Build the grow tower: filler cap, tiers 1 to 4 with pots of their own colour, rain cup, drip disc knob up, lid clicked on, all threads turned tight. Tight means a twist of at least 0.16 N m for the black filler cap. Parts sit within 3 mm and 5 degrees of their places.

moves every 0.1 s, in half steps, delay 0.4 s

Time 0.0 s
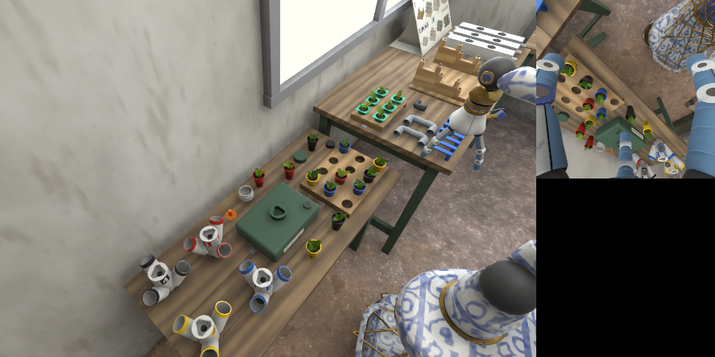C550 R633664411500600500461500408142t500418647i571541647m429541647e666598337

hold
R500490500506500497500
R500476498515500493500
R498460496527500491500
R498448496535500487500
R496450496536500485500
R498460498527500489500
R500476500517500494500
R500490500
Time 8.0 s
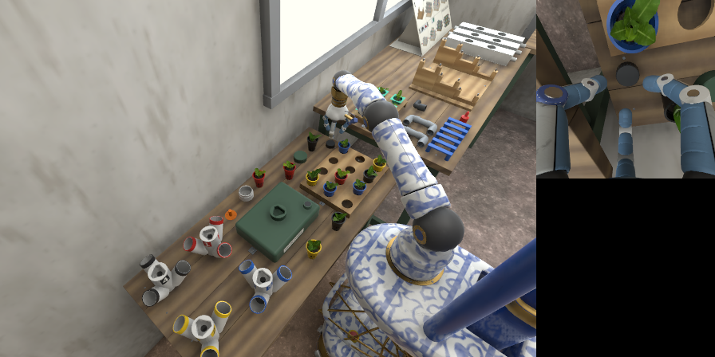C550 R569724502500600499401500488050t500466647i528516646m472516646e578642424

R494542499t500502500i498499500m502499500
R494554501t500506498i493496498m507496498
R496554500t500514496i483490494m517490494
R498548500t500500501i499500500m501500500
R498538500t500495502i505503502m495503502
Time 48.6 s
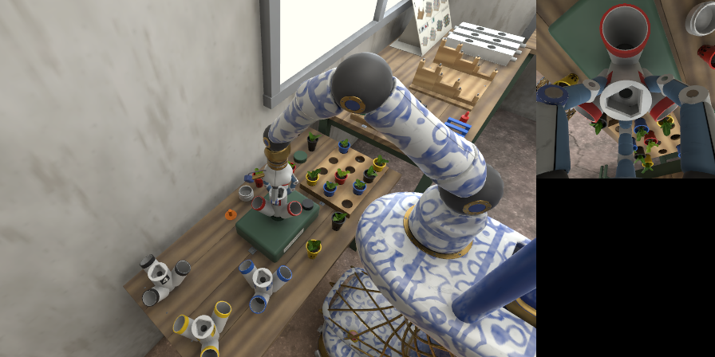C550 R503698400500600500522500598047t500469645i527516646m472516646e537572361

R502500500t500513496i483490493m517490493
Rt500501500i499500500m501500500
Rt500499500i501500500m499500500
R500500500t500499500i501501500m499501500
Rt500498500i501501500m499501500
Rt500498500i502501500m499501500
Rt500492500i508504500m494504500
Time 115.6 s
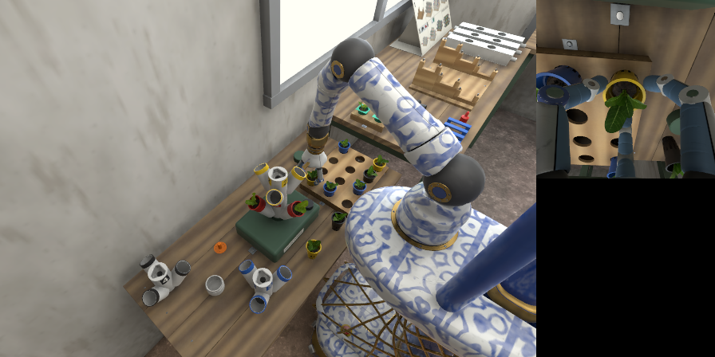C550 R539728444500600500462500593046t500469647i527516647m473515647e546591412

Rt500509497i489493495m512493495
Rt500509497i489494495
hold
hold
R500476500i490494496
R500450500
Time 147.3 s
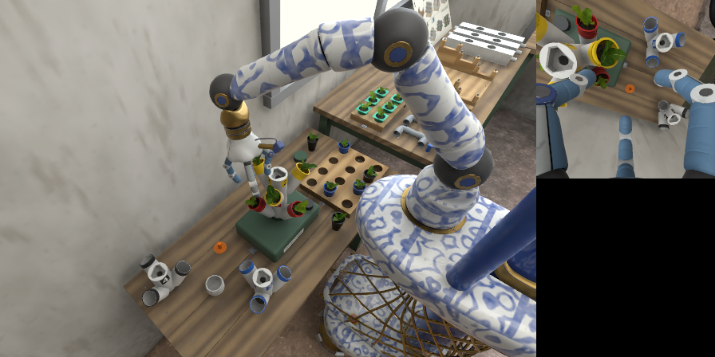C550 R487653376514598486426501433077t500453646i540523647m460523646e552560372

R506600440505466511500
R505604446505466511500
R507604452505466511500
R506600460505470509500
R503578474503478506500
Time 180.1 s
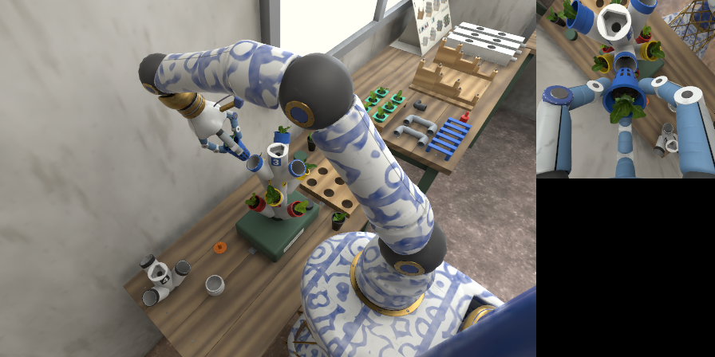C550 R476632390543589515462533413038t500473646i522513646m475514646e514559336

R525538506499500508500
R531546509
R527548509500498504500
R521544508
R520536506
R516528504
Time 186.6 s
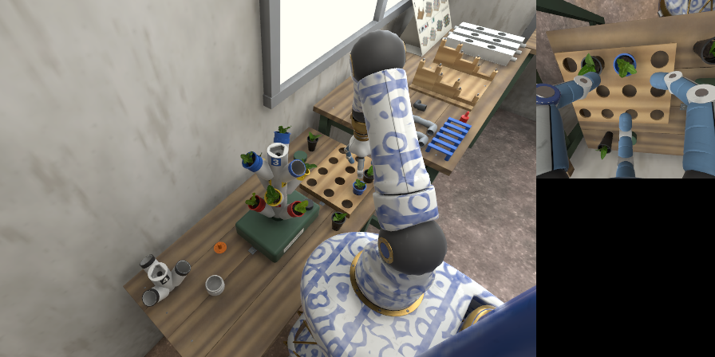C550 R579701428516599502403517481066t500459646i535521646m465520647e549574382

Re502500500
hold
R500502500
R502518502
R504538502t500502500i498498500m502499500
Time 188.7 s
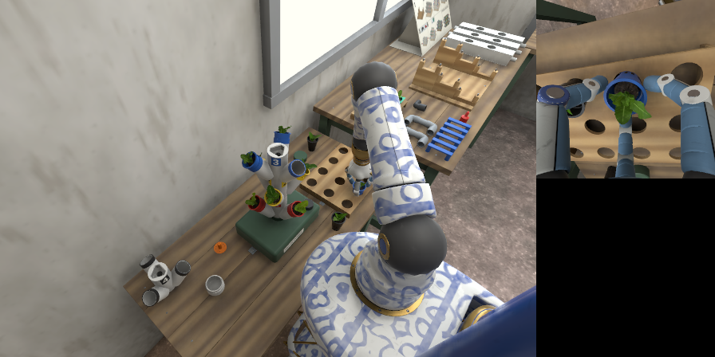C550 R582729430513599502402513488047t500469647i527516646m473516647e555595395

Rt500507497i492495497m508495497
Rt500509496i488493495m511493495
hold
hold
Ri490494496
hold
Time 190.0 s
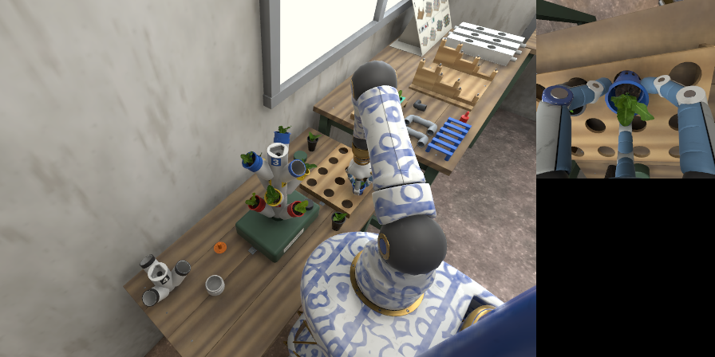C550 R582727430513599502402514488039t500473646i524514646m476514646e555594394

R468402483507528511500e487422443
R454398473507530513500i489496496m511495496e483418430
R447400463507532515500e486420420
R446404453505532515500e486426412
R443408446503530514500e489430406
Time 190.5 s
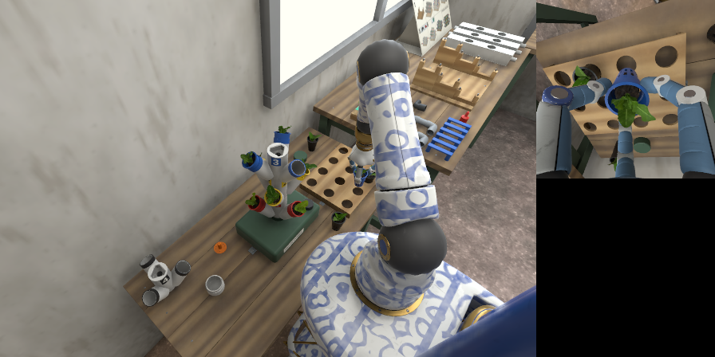C550 R579707429511599504401511497039t500473646i524514646m476514646e554578385

R439412444502532516500e496436401
R439414442502532516500
R440416440502532516500
R440416438502532516500
R438416438500532516500
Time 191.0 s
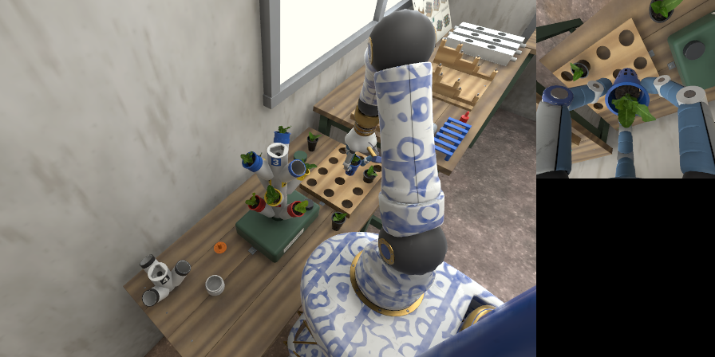C550 R565681418500600509403498526039t500473646i524514646m476514646e550556362

R440416440498530518500
R440416440498530518500
R440418438498530518500
R438418438498530518500
R438420440496530518500
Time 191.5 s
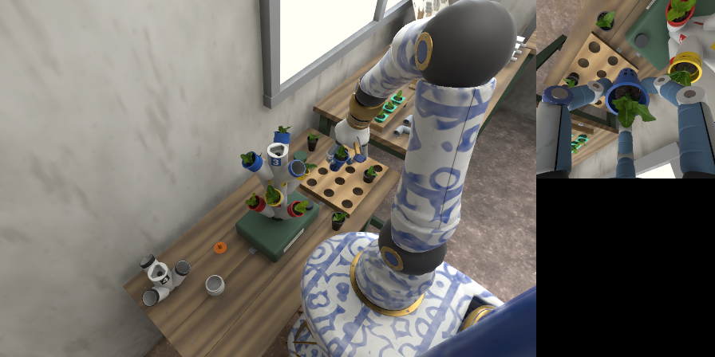C550 R548658402489598514417483553039t500473646i524514646m476514646e556543332

R441430444496528518500
R456466462497520514500
R474502481497514510500
R486512497
hold
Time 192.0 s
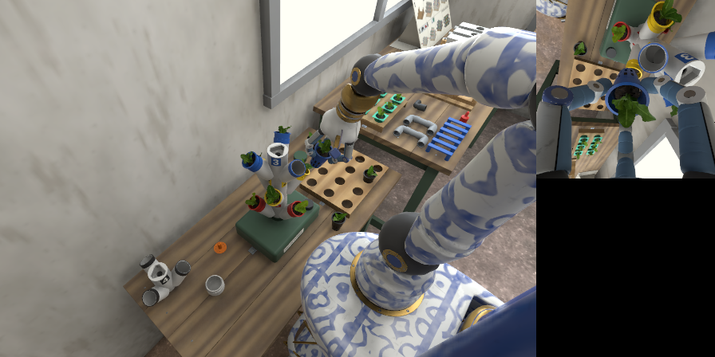C550 R531636386478596519438471573039t500473646i524514646m476514646e574543306

hold
hold
B499502500
R500500500 B495509501
B489517501
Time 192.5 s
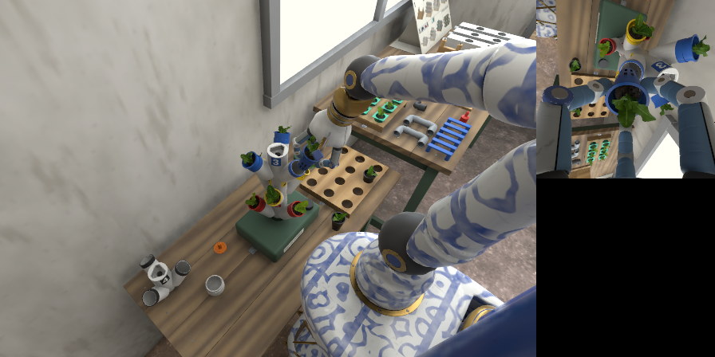C550 R524633381473594520450468580039t500474646i524514646m476514646e577544301

B485523501
Rt500507498i488496496m512496496 B484525502
B486523502
B490517501
hold
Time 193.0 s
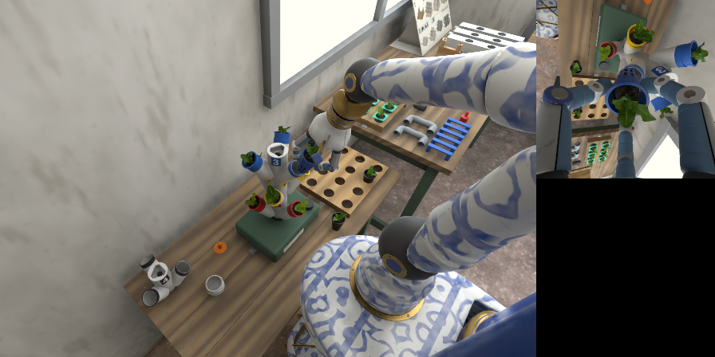C550 R523633377473594520449468580039t500474646i524514646m476514646e576544297

hold
hold
hold
hold
hold
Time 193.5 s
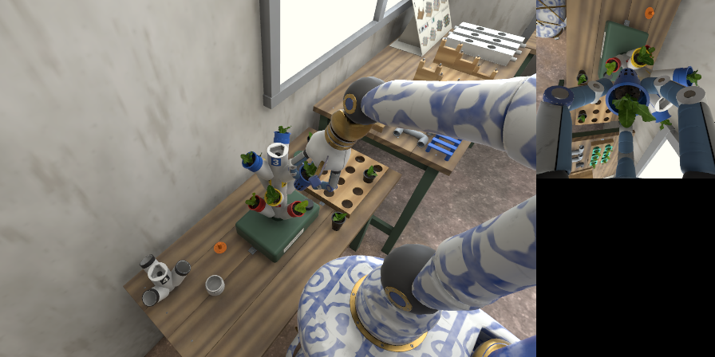C550 R521633364473594520449468580039t500474646i524514646m476514646e574544285

hold
hold
R504494517506502503500
R510488539511504507500
R516484562513504507500
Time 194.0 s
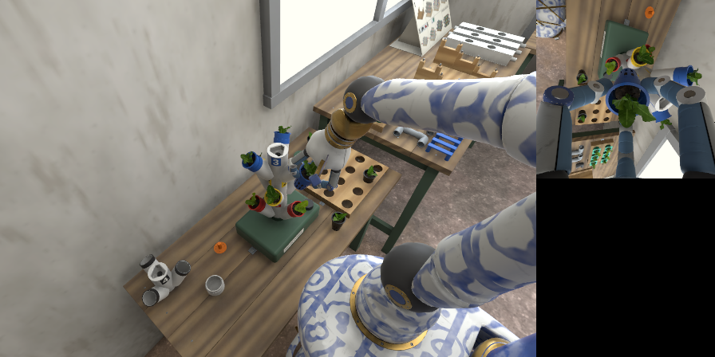C550 R521633365473594520449468580039t500474646i524514646m476514646e574544286

R519488570512504505500
R513506555508502505500
R505522529
R499518508
Rt500506499i488497496m512495496
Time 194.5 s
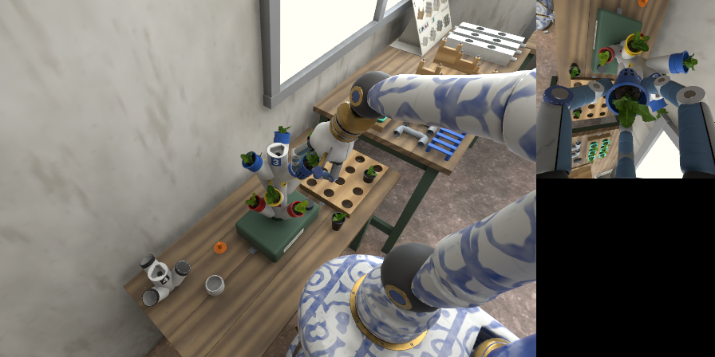C550 R523631373470592526452461579039t500474646i524514646m476515646e573544287

R500500500
hold
R500504502
R493520505
R487536511500500498500
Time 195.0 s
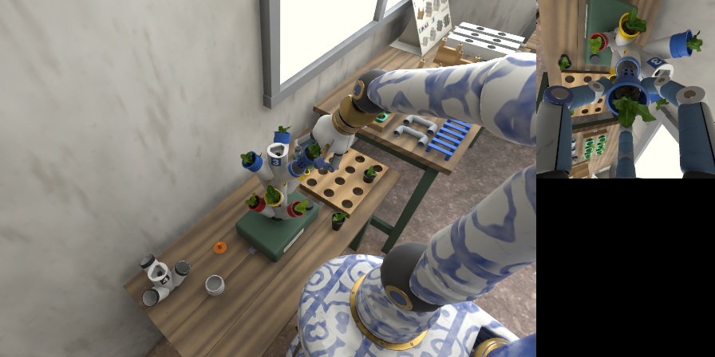C550 R524633381468590529453458578039t500474646i524515646m476515646e570543293

R482544516
R482546516
R487540513
R489532509
R491524507
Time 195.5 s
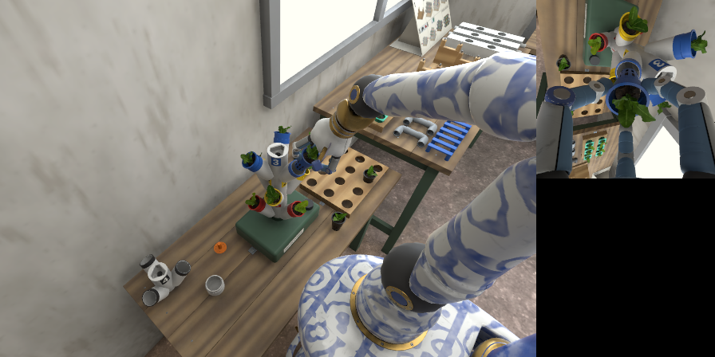C550 R523638382469590530453458578039t500474647i524515646m476515646e568542296

R491518505502500502500
R494514503505500507500
R498512504509500511500
hold
hold
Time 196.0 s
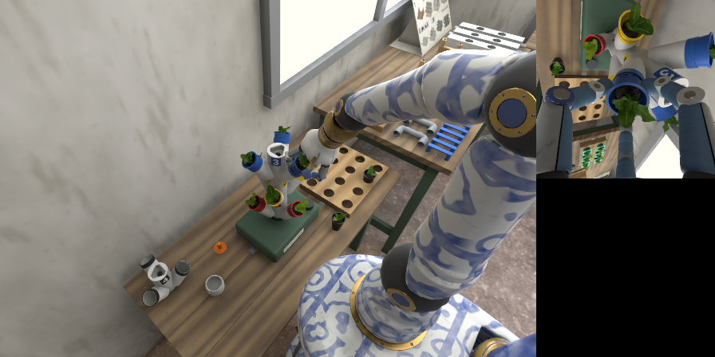C550 R520648385469590530453458578039t500474647i524515646m476515646e560542305

hold
Rt500504498i491497497m509496496
Rt500501499i497499499m503499499
Rt500499500i501500500m500501500
Rt500499500i501501500m499501500
Rt500498500i501501500m499501500
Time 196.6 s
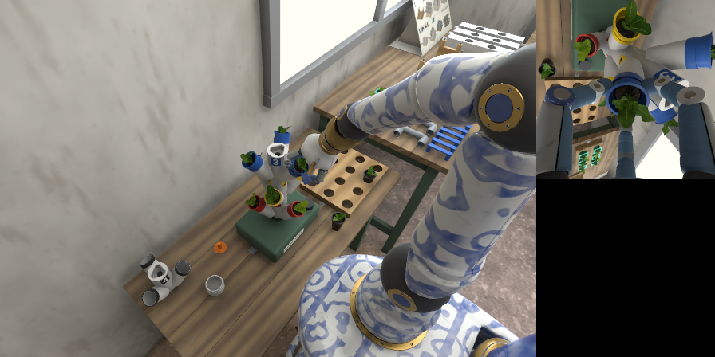C550 R519650386464587534455453576039t500474647i524515646m476515646e559542307

Rt500498500i502501500m498501500
Rt500493500i505503500m496503500
Rt500493500i505503500m495503500
Ri504501500m497502500
hold
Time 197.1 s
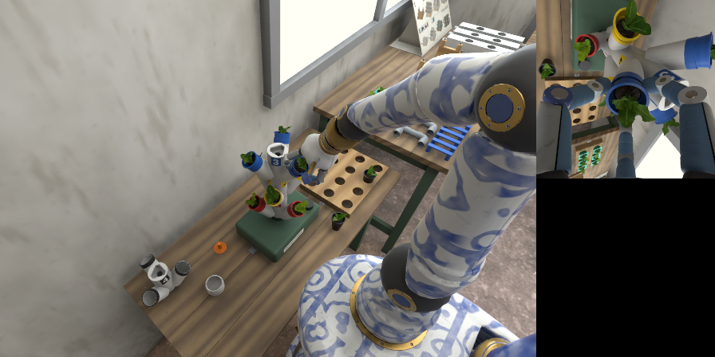C550 R519650386464587534455453576044t500472646i526516646m473516647e559542307

Rt500499500
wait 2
R507486495
R513470487
R518462484
R518460484t500497500i503502500m497501500
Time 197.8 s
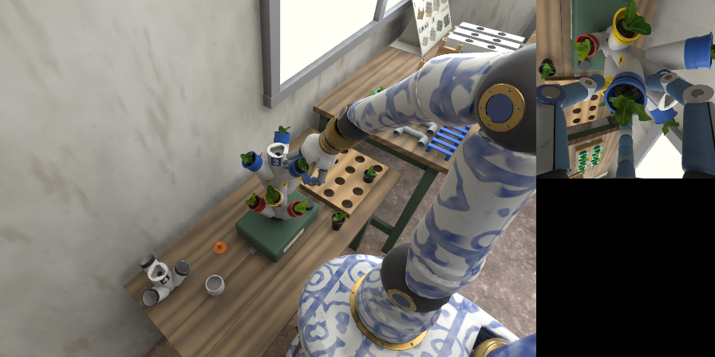C550 R519650386464587534455453576056t500464647i531518646m469518647e559542307

R508458483498500498500t500491500i508504500m492504500
R492456477497498494500t500490500i509505500m491505500
R458460474493494487500m493504500
R423464470490492483500
R398466470486490481500
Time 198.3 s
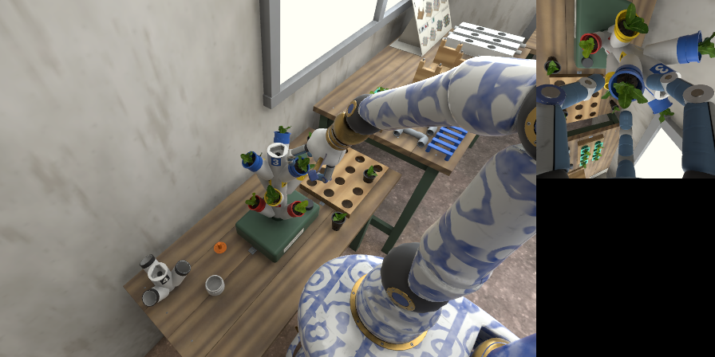C550 R522643383464587534455452576057t500463647i532518646m469519647e566542299

R391468467486490481500
R385478465488490483500
R383492465487490485500
R385512465487492487500
R387530465489492489500
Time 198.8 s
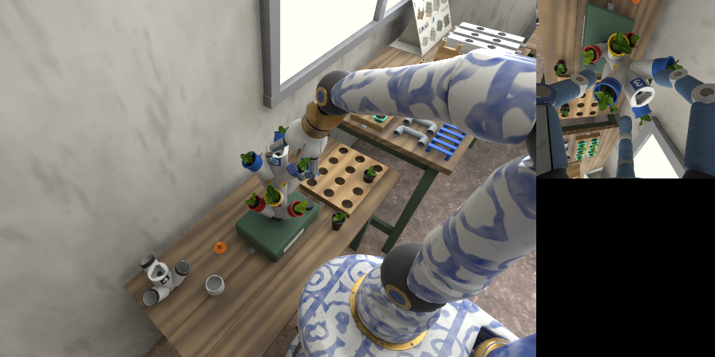C550 R508632376474593525446464576077t500454646i540523646m460523647e564542296

R395548468491492491500
R401562468491492491500
R406572471493494493500
R412580473493494493500
R416584476494494495500
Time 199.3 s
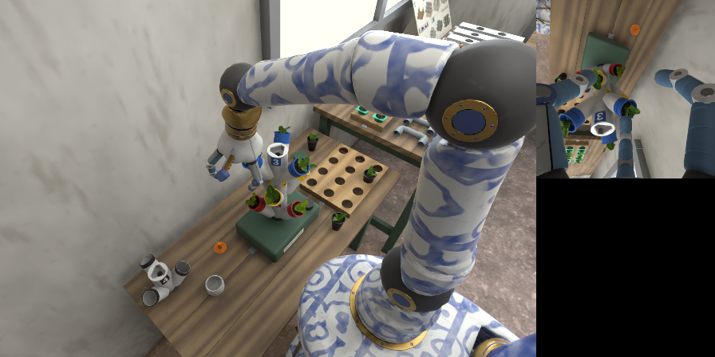C550 R474634365489599512435484574077t500454646i540523646m460523647e541544314

R418586476494496497500
R420586476494496497500
R420588476496496498500
R418588476498498498500
R418588476498498500500
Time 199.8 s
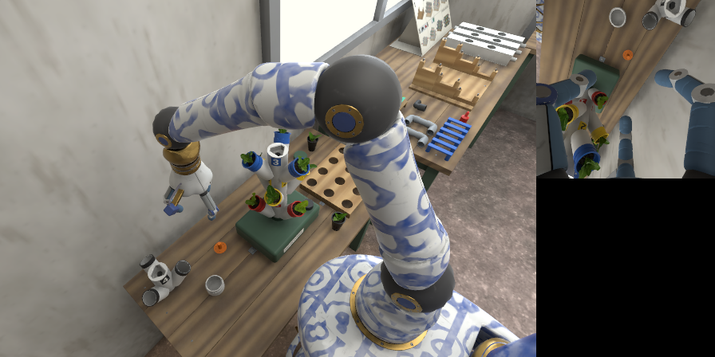C550 R450654358496600504430494571077t500454646i540523646m460523647e516557325

R420588476498498502500
R422588476
R426588479500500502500
R437586482
R461572490500498502500
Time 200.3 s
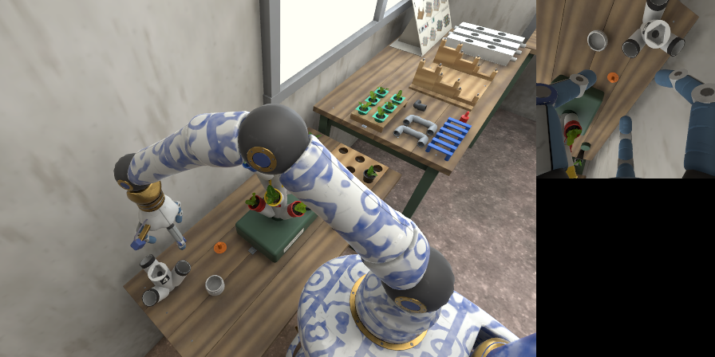C550 R430675351500600501428500570077t500454646i540523646m460523647e498574329

R484552498
R496528502
hold
hold
hold
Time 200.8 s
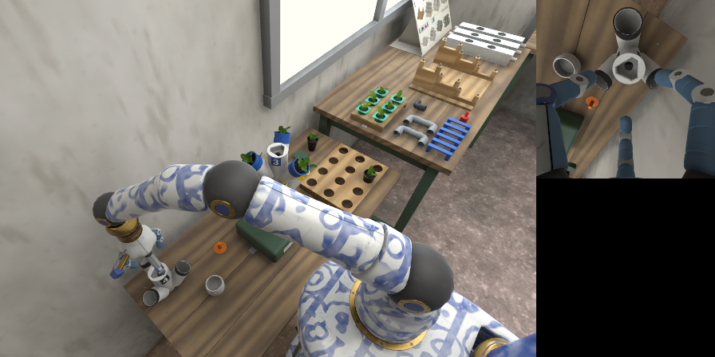C550 R413698346501600500428501569077t500454646i540523646m460523647e483599327

hold
hold
hold
R500500502
hold
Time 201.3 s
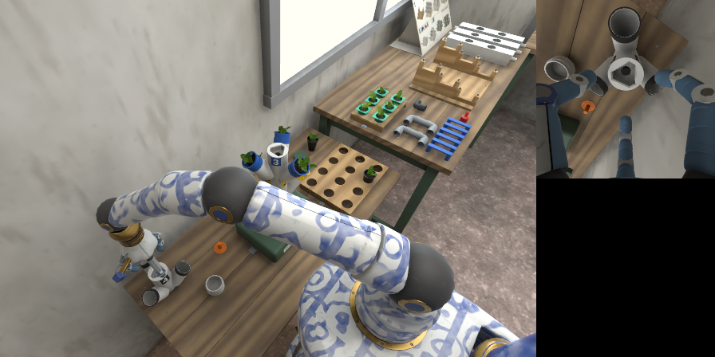C550 R412701346500600500428500569077t500454646i540523646m460523647e482601327

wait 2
R500522498500498500500
R500544498500496500500t500503500i498499500m502499500
R498558498t500504500i495498500m505497500
R498558498500498500500t500513498i484491497m516491497
R500552500t500502500i498499500m503498500
R502540500t500498501m497502501
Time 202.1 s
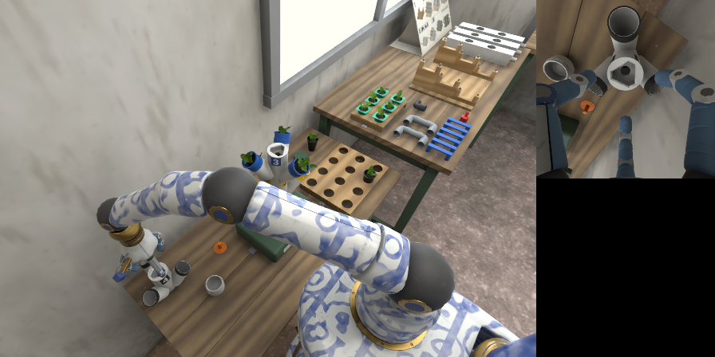C550 R412703346500600500427500569077t500454646i540523646m460523647e482603328

R502520500t500495501m493504501
R500506500i503502501
hold
Rt500503500i498499500m503498500
Rt500505500i496497500m504497500
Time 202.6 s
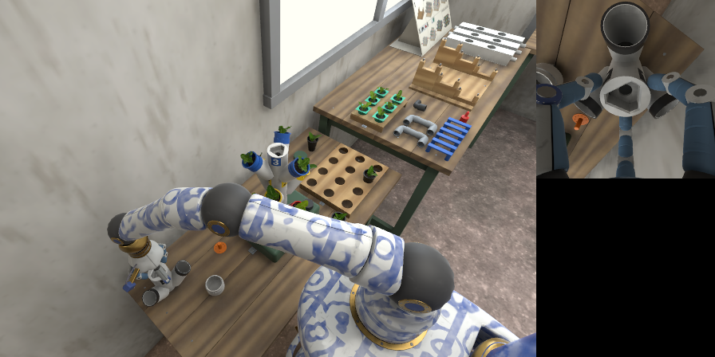C550 R412718345501600500426501567066t500458647i535520646m465520647e479613328

Rt500505500i496497500m504497500
Rt500505500i496497500m504498500
Rt500505500i496498500m504498500
Rt500505500i496498500m504498500
Rt500500499i496498500m504498500
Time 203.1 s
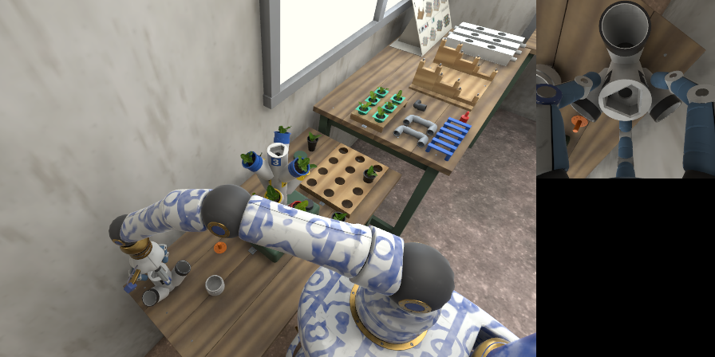C550 R412718345500600500426500567065t500460647i535520647m465520647e479614328

Rt500501500i499499500m501500500
Rt500512497i487492496m513493496
Rt500523492i475486489m525486489
Rt500529487i467481481m533481481
Rt500525490i471483485m529483485
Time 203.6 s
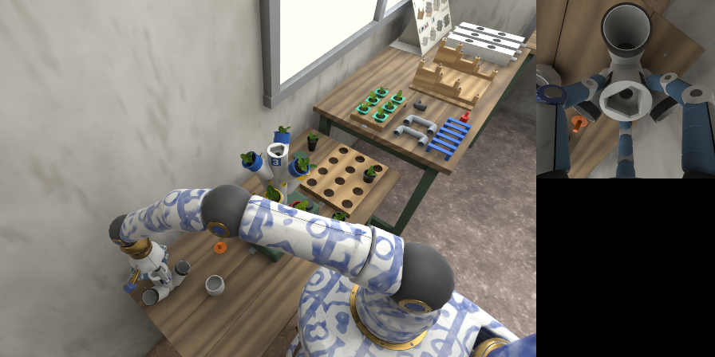C550 R412718345500600500426500567055t500464647i531518647m470517647e479613328

hold
hold
R500480500m528482485
R502458502
R504438504t500524490i471483485m529482484
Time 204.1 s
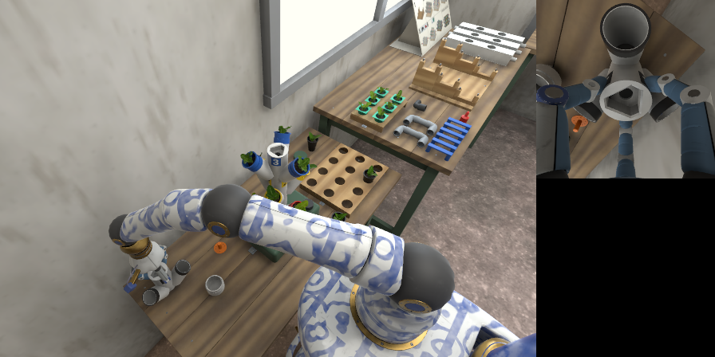C550 R412718345500600500426500567048t500469646i528516646m472517646e479613328

R509426507t500525490i470483484m530482484
R517412516t500526489i469482483m531481483
R528400525
R537394532
R541390538
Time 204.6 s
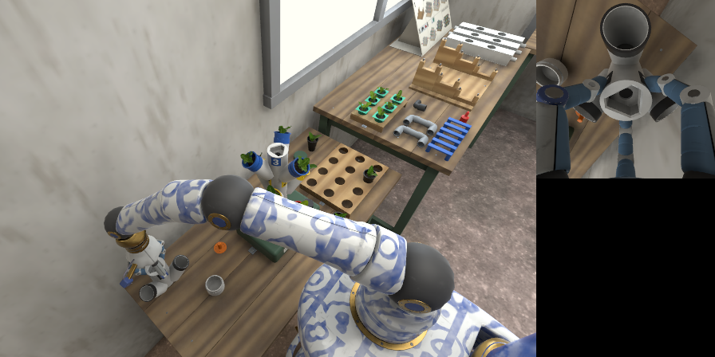C550 R412708346500600500426500567048t500469646i528516646m472516646e480607328

R542390538
R544390538
R544390540
R542390540
R542390540
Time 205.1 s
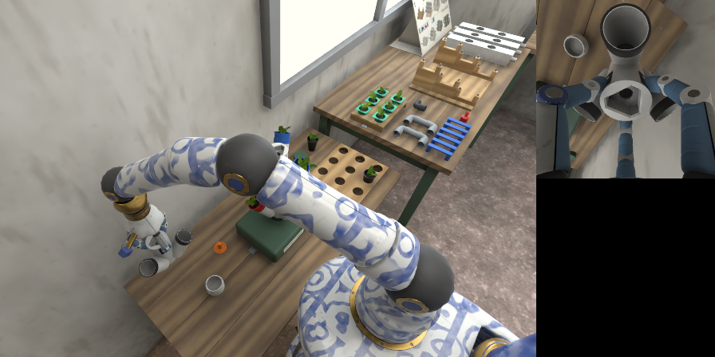C550 R422678355499600500426500567048t500469646i528516646m472516646e493582331

R542390540
R542390540
R542392538
R544392540
R548394545
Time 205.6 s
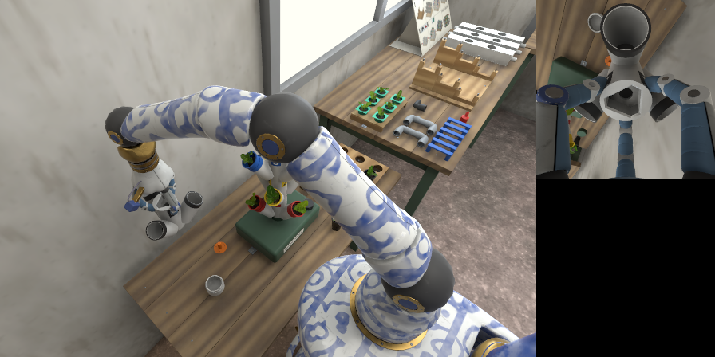C550 R433652365500600500426500567048t500469646i528516646m472516646e504570332

R551400549
R557406554
R566418561
R574432567
R581456576
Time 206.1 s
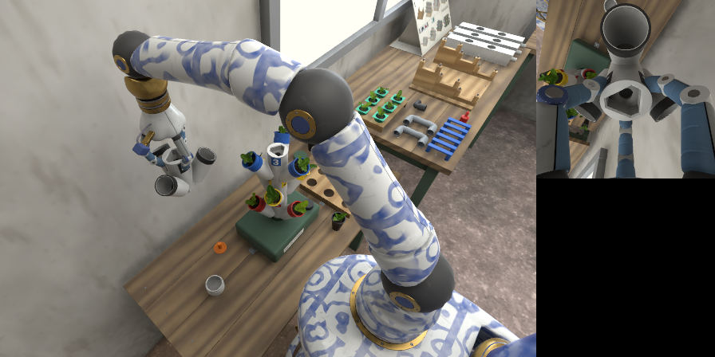C550 R445623376500600500426500567048t500469646i528516646m472516646e514561332

R587480579t500525489m530480482
R589498573
R589506561
R573514535
R551516511
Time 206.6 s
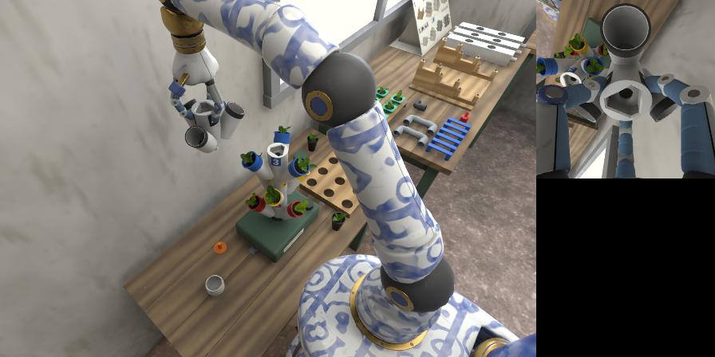C550 R465605394499600500426500567048t500469646i528516646m472516646e522559338

R526510499
hold
hold
hold
hold
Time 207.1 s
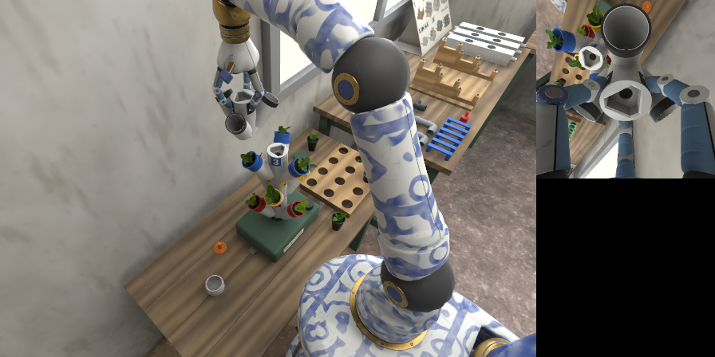C550 R484608404500600500426500567048t500469646i527516646m472516646e532555339

hold
R520500496
R545502492
R566502486500498500500
R574506485
R566516486500498500500
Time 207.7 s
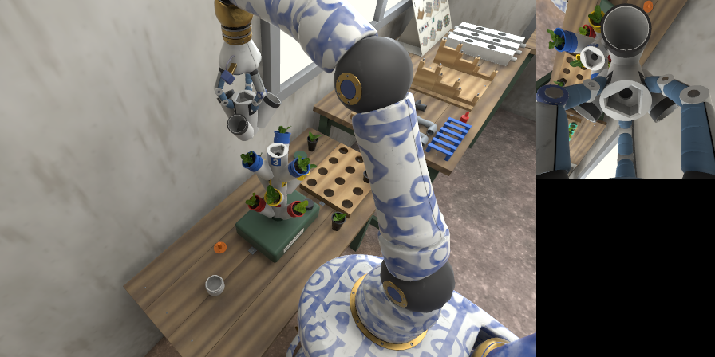C550 R485609404500600500426500567048t500469646i527516646m472516646e533554338

R549526489
R527536495
R510540499500500500500
R502534500
R500524500
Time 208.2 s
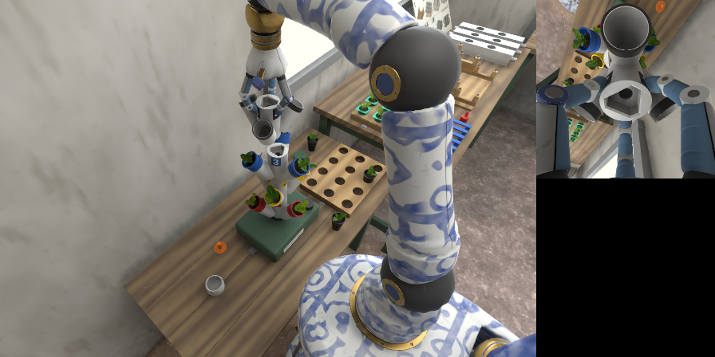C550 R500611401499600500425499566048t500469646i527516646m472516646e542549330

R500518500
R500516500
R500514500
R500512500
R500506500
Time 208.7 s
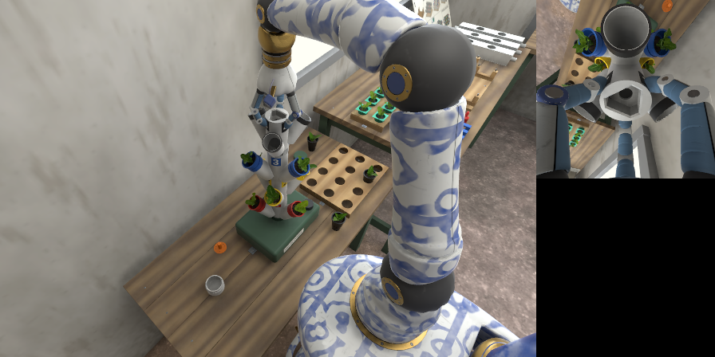C550 R504620400499600500425499566048t500469646i527516646m472516646e543548329

hold
hold
Rt500519493i477485489m524485488
R500500500t500507498i492495497m509494497
Rt500499500i500501500m499500500
